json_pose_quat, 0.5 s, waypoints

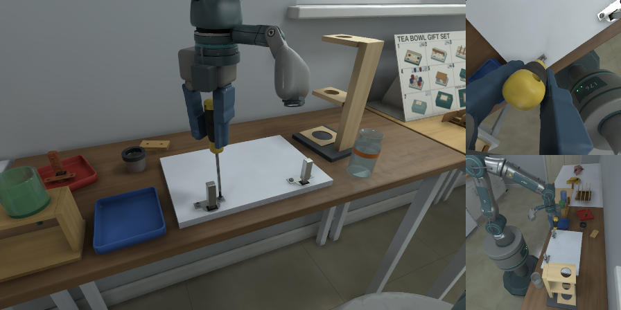R 446 27 160, 0 0 -100, -88 -48 0, 30. Base. Camera 88 210 378, 73 -43 -53, -50 -86 1
{"arm": {"position": [0.446, 0.027, 0.160], "rotation": [0.001, 0.860, -0.510, 0.002], "gripper": 0.030}, "base": [0.000, 0.000, 0.000]}

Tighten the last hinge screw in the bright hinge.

{"arm": {"position": [0.446, 0.027, 0.151], "rotation": [0.001, 0.773, -0.634, 0.001], "gripper": 0.020}}
